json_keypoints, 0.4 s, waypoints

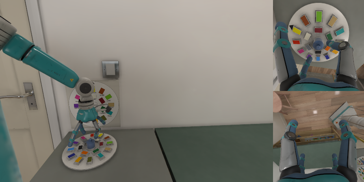R 360 -453 404, 0 0 -100, 0 100 0, 126, tips 0 -73 123, 72 0 123, 0 72 123, -72 0 123. L 303 571 78, 0 0 -100, 35 -94 0, 57, tips 0 36 123, 91 0 112, 0 -35 123, -91 0 113. Base. Head 49 15. Camera 138 70 400, 64 73 -25, 75 -66 0
{"right": {"points": [360.4, -453.3, 523.8, 360.2, -526.3, 403.8, 360.2, -380.2, 403.8], "thumb": [0.0, -72.6, 123.2], "index": [72.4, 0.0, 123.3], "middle": [0.0, 72.4, 123.3], "ring": [-72.4, 0.0, 123.3]}, "left": {"points": [303.3, 571.1, 197.7, 317.0, 535.2, 77.7, 290.0, 607.7, 77.8], "thumb": [0.0, 36.0, 123.2], "index": [91.5, 0.0, 112.2], "middle": [0.0, -34.7, 122.8], "ring": [-90.5, 0.0, 112.8]}, "base": [0.0, 0.0, 0.000], "head": [0.851, 0.256]}

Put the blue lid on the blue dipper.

{"right": {"points": [360.1, -453.5, 523.7, 360.0, -526.5, 403.7, 360.0, -380.4, 403.7]}, "left": {"points": [279.3, 538.8, 256.4, 293.4, 501.4, 136.4, 265.5, 576.5, 136.5], "thumb": [0.0, 37.3, 123.1], "index": [96.5, 0.0, 108.7], "middle": [0.0, -36.9, 122.6], "ring": [-95.5, 0.0, 108.8]}}
